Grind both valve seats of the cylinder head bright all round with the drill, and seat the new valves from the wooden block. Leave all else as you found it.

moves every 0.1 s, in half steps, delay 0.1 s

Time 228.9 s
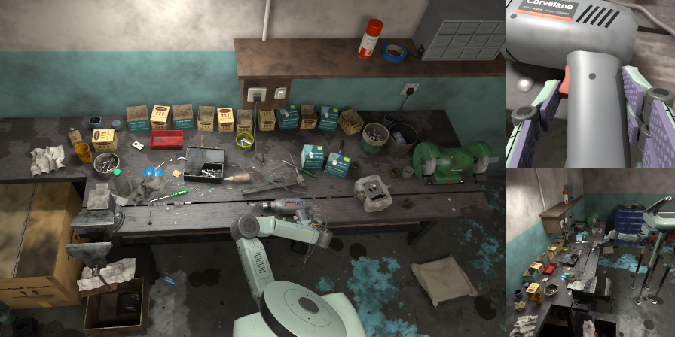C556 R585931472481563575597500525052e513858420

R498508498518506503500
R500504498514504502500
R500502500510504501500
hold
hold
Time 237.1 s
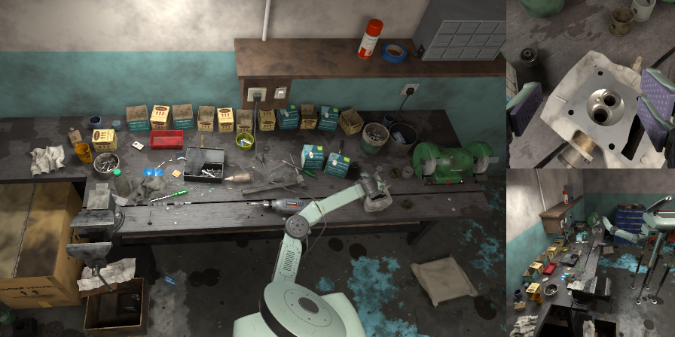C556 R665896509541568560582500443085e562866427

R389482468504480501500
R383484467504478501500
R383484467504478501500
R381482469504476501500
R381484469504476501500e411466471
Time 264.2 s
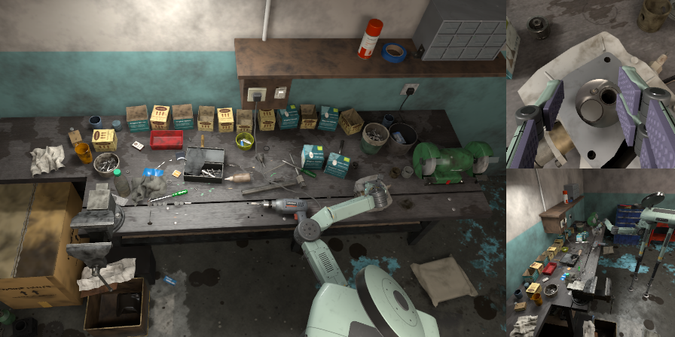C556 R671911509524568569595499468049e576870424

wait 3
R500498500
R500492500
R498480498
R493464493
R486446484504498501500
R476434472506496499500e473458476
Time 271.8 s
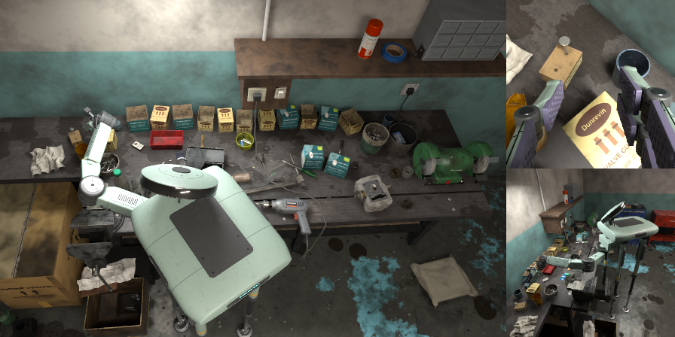C556 R321897571443569544558495582050e362851451

R412532524499482510500e517500567
R422518519500484512500e516500559
R439506514501488510500e514498544
R458500508501492508500e512496532
R479498505e506498515
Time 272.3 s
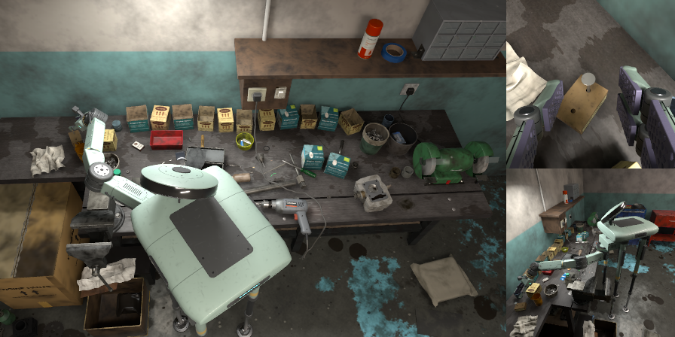C556 R301903576433565535546500589050e367851469

R493498503502498502500
hold
hold
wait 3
R502498498
hold
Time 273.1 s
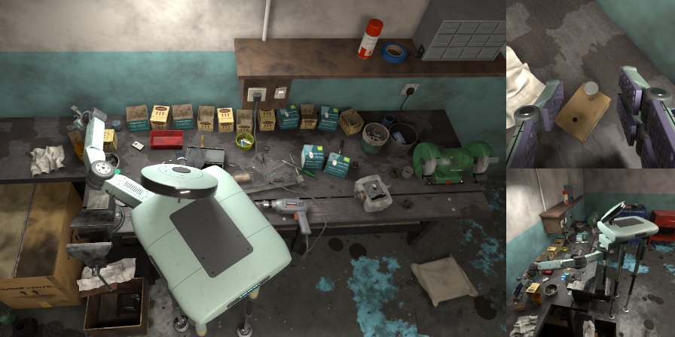C556 R300903577432564535545500589050e367851469

hold
hold
R498506502500500500488
R495510503
R491518507
R487526508
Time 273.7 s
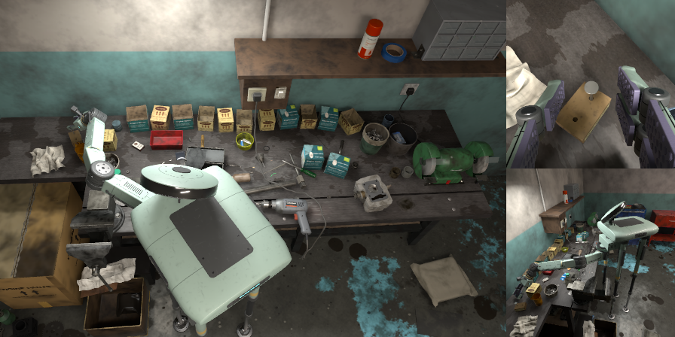C556 R300904577432564535545500589044e367852470

R480534509
R480538511
R480536511
R482532510
R483526508
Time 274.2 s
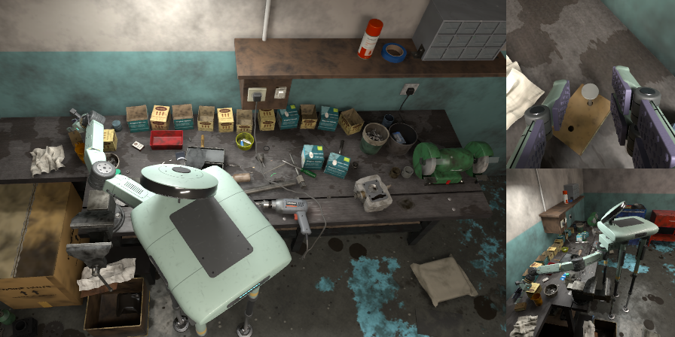C556 R295913580432564535545500589038e366859474

R485524508
R487518508
R489512506
R493508505
R493506503
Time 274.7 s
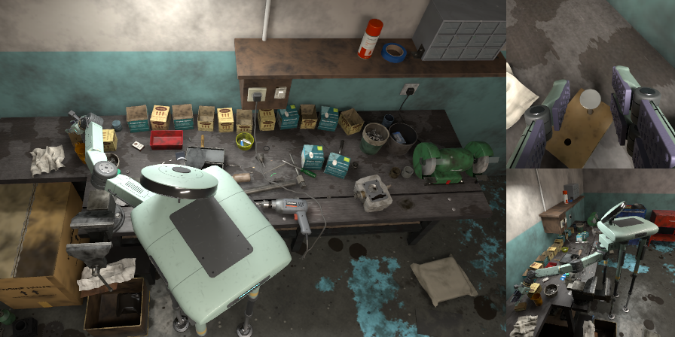C556 R291918581432564535545500589038e367864478

hold
hold
hold
R500500498500500500477
hold
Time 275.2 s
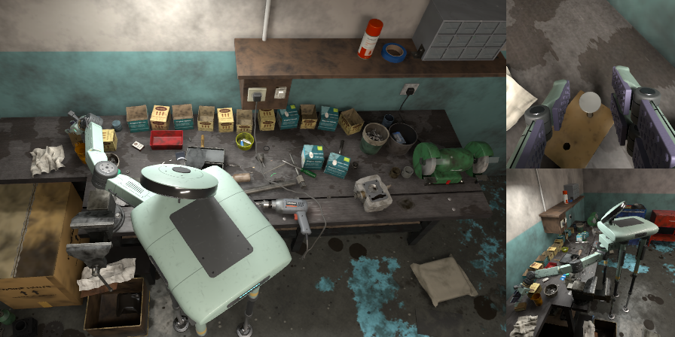C556 R291918582432564535545500589037e367864478

R500500500
hold
hold
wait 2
R500500500500500500495
hold
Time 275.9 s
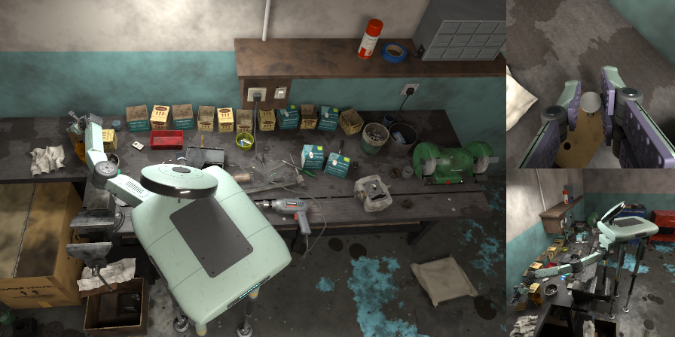C556 R291918582432564535545500589018e367864478

hold
R500498500
R500494500
R500486500
R500474500
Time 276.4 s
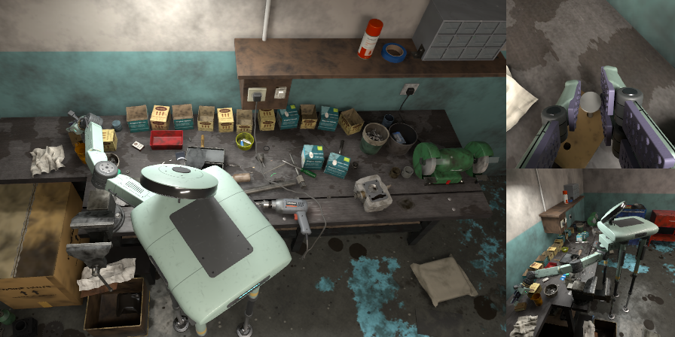C556 R291918582432564535545500589017e367864478

R500460500
R505448497
R509438493
R520430489
R531422484
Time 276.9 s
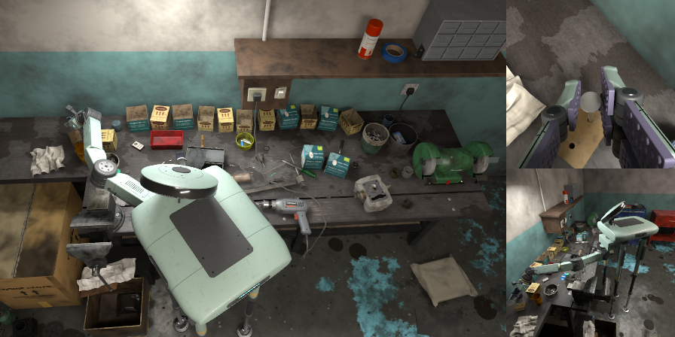C556 R293903581432564535545500589017e367856475

R544424476500502500500e500450458
R557426470500504500500e490468442
R570438460500510502500e479488424
R583446455502514502500e472508411
R594454451502518502500e475512407
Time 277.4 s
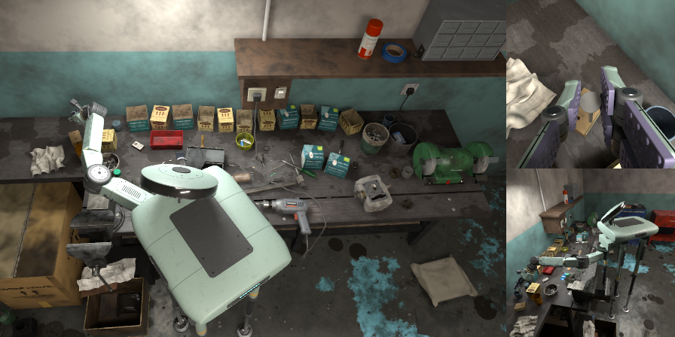C556 R309886572433563539551500586017e364850459

R598460447502520502500e477522410
R599462445501522504500e486510413
R599464445503522505500
R603464446504522503500
R598466447502522502500
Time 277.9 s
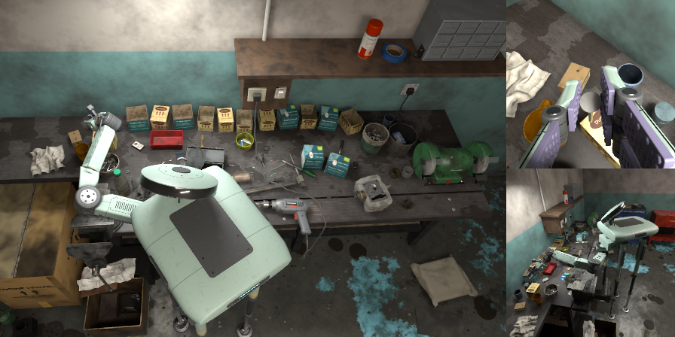C556 R331877560438559552564500577017e361851440

R592470453502520502500e500512441
R579474459502518502500e496526457
R555482471500512500500e496520471
R533488482500508500500
R517494492
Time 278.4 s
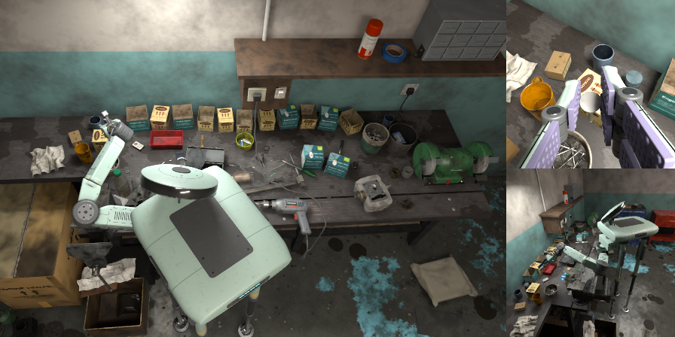C556 R351870549446557561575501566017e362852426

R507498497
R500500500
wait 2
B497498497
B493494493
B488490488
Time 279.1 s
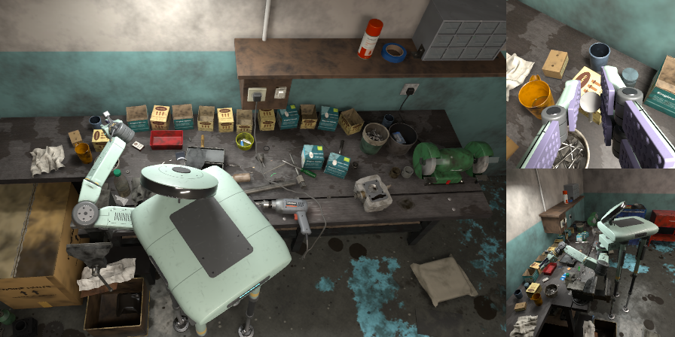C556 R353870549447558562576500565017e364853426

B483486482
B478482477
B473479472
B468475468
B464472464
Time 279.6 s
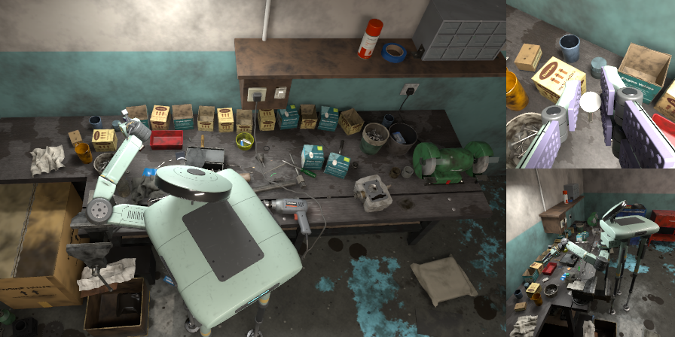C556 R379870555451557566581500559017e381853432

B460469459
B457467456
B453464452
B450462450
B446460446
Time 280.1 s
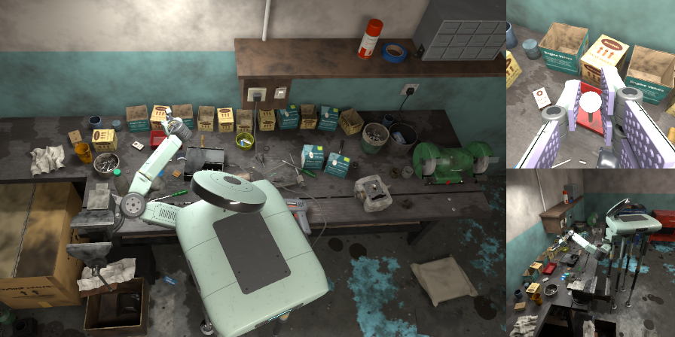C556 R431870560462557572589500546017e416852438

B444459444
B444458443
B442456441
B442456441
B442456441
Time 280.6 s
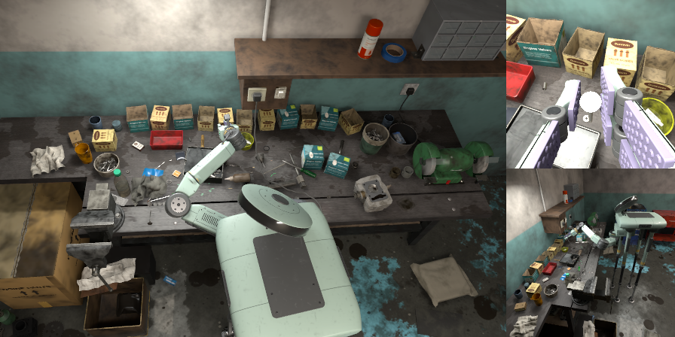C556 R500870555477557579596500527017e461852439

B442457442
B442457442
B442457442
B445459445
B447460446
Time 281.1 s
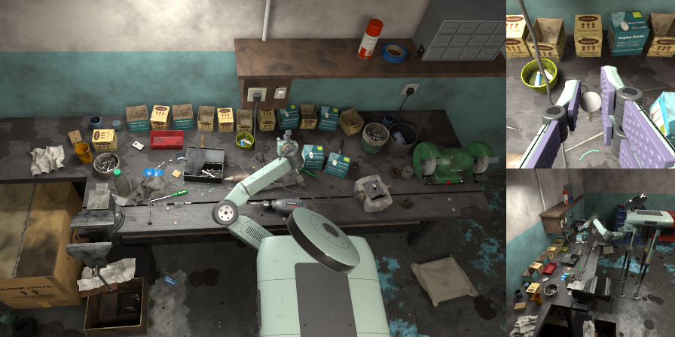C556 R568869535494557582600501507017e505852429

B450463449
B453464452
B456466456
B460469459
B464473463
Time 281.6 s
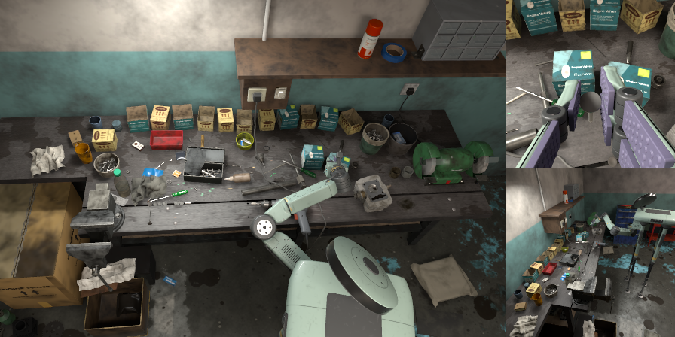C556 R620870508508557582599501490017e539852415

B469476468
B474479473
B478482477
B483486483
B488490488
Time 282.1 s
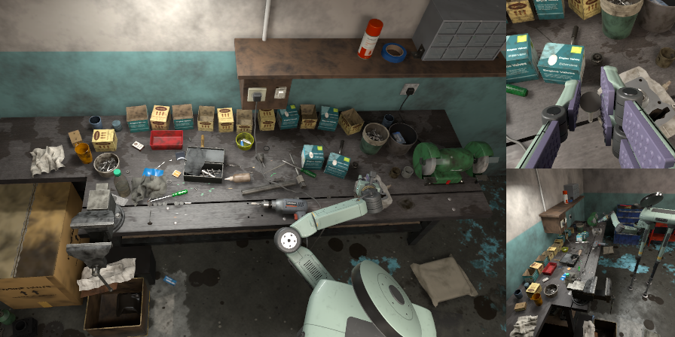C556 R648869488516557580598501479017e557852405

B494495493
hold
hold
hold
hold
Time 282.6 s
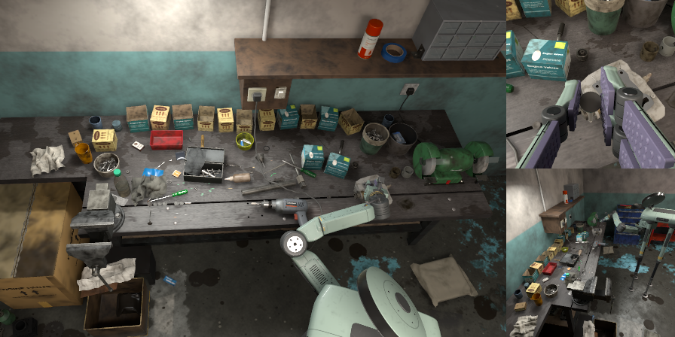C556 R652870485518557580597500478017e559853404

hold
hold
R505506507
R512512514498502500500
R525526526496504501500
R537538536496504501500
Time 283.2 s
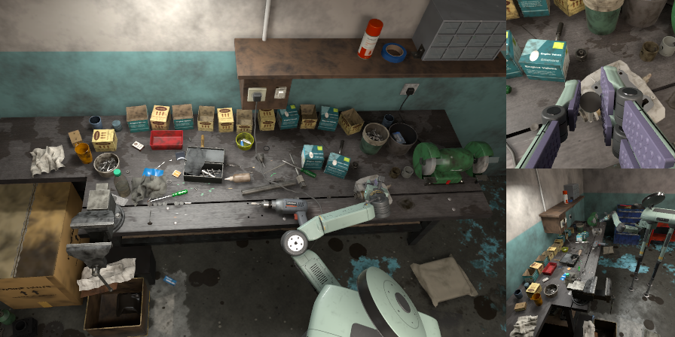C556 R654871487519558579597500477017e560853405

R547548549496506501500
R553554554496506501500
R554558558494508501500
R553556554494506499500
R551554552496506499500
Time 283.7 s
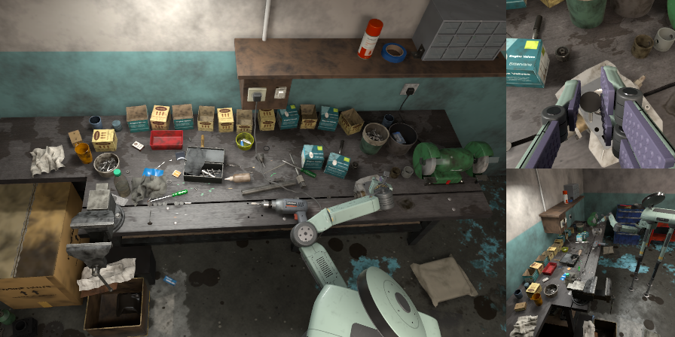C556 R668886501522563574596500471017e573860418

R544548547498504502500
R535540537498504502500
R526528528
R516518516
R509510507
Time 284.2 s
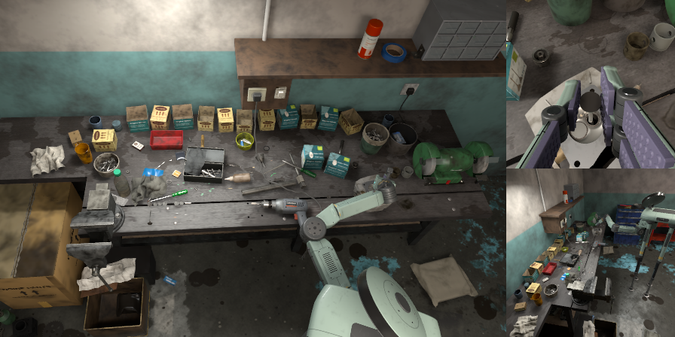C556 R676895510524564573595500469017e582865424

hold
R502500502
hold
R500500500
hold
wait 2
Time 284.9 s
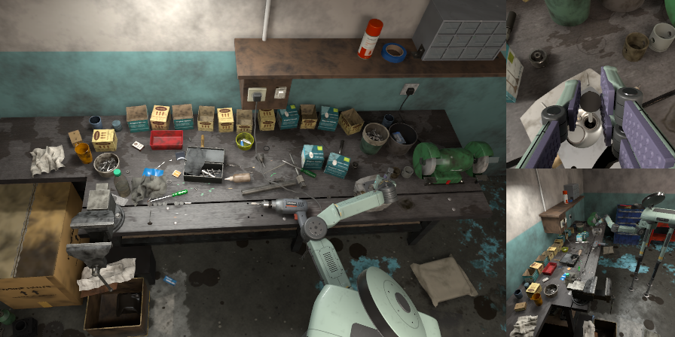C556 R677895510524564573595500469017e582865424

R498502502
hold
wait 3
R502502500
R502504500
R502508500498500500500
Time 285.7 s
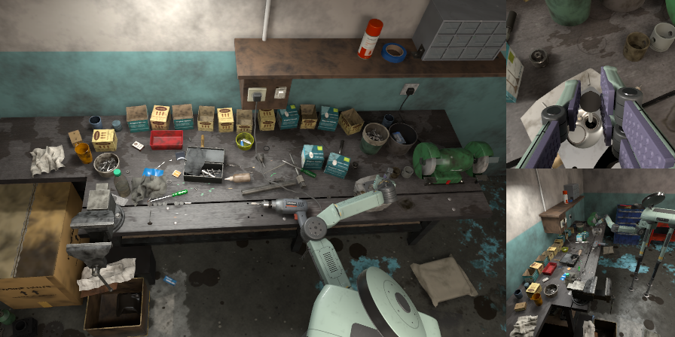C556 R677896510524564573595500469017e582865424

R502510502
R502510502498500500500
R502510502
R502512502498500500500
R500512500
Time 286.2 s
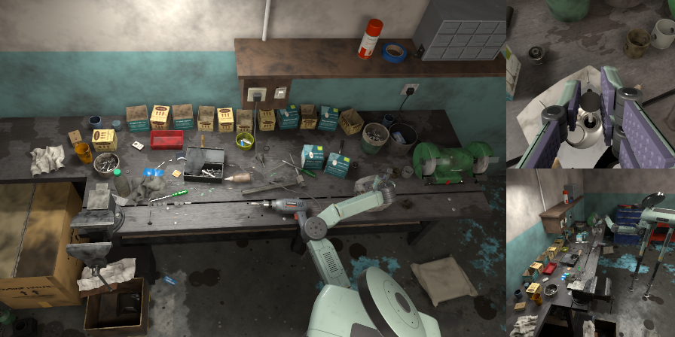C556 R677898511524565572595500469017e582866425

R500512500
R500512500
R500512500
R500512500
R500510500
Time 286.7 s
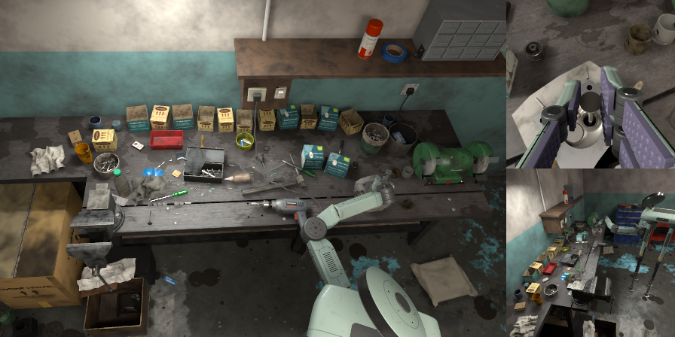C556 R677902511524566572595499469017e582868425

R500510500
R500512500
R500512500
R500512500
R500512500
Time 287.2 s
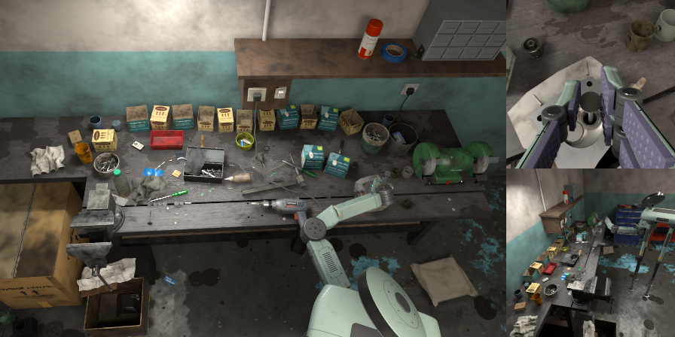C556 R677905511524566572595499469017e582870425

R500512500
R500512500
R500510500
R500510500
R500512500
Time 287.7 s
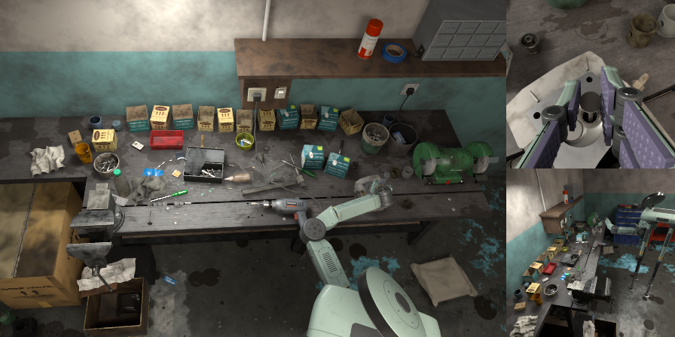C556 R677908511524566572595499469017e582871425

R500512500
R500512500
R500510500
R500510500
R500506500
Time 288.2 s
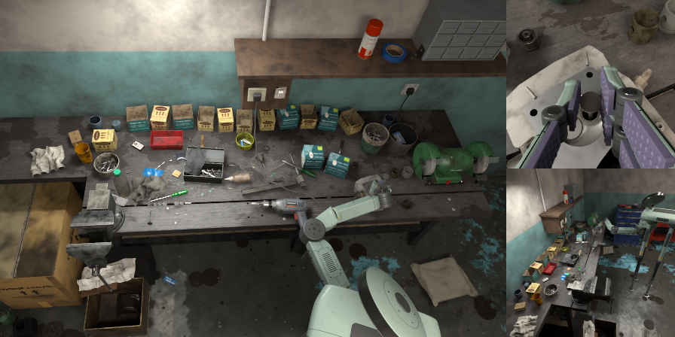C556 R677911511524566572595499469017e582873426

R500504500
hold
hold
hold
R500498500500500500540
R500498500500500500540
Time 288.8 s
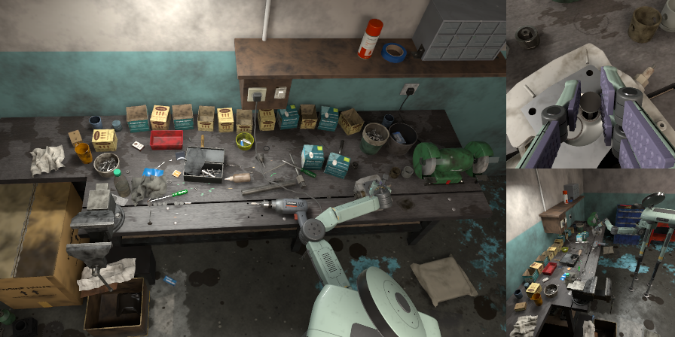C556 R677911511524566572595499469017e582873426

R500500500500500500540
R500500500500500500536
hold
R500500500
hold
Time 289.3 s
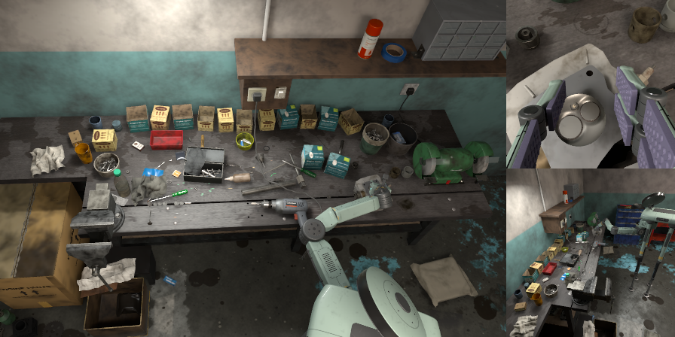C556 R677911511524566572595499469049e582873426

hold
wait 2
R500498500
R500492500
R500482498
R499472496
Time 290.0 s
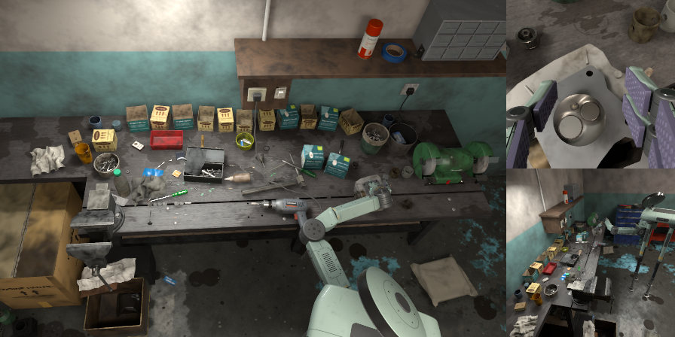C556 R677910511524566572595499469060e582872425

R495460489e493472493
R492450483e491464491
R492440473
R489436464
R487436462
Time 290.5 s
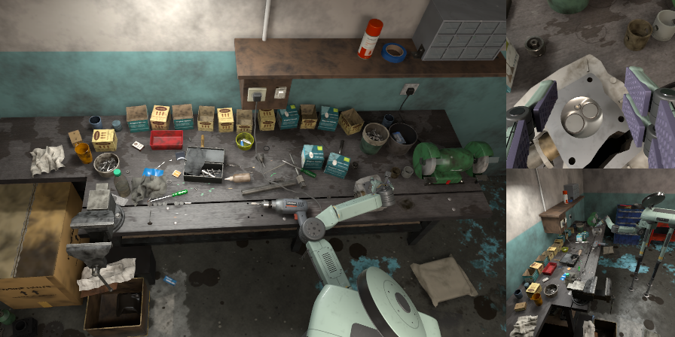C556 R676900507524565572595499469060e580866424

R489442466
R492456473
R495470481
R495486489
hold
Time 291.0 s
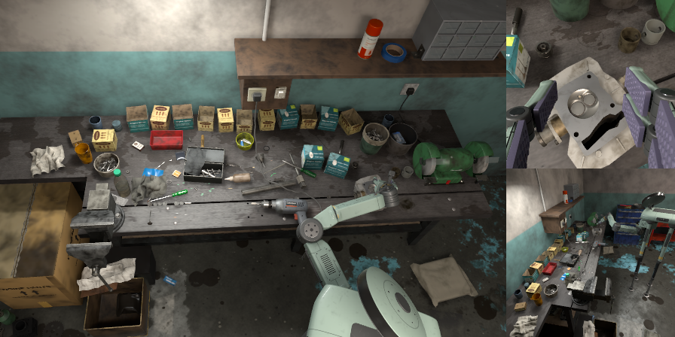C556 R673886499524566572595499469060e576859420

hold
hold
hold
hold
hold
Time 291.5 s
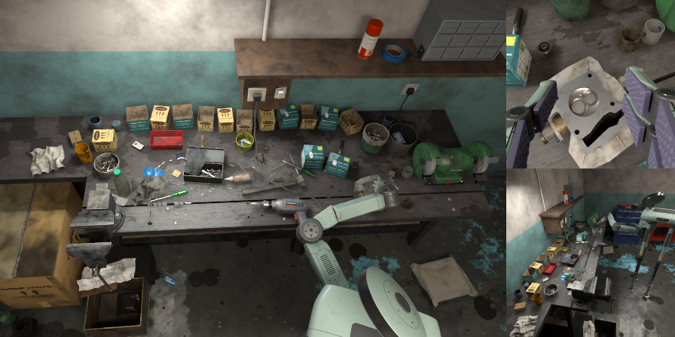C556 R673886499524566572595499469060e576859420

hold
hold
hold
hold
hold
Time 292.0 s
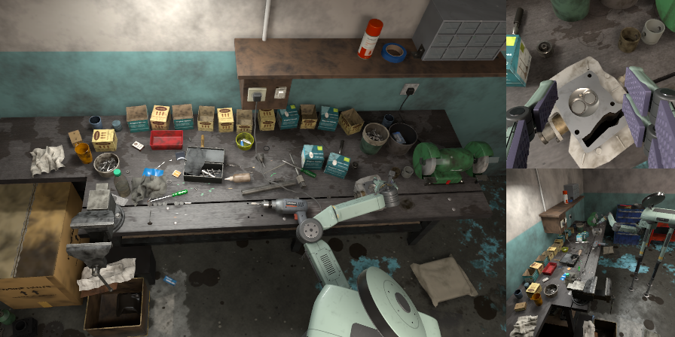C556 R673886499524566572595499469060e576859420

done
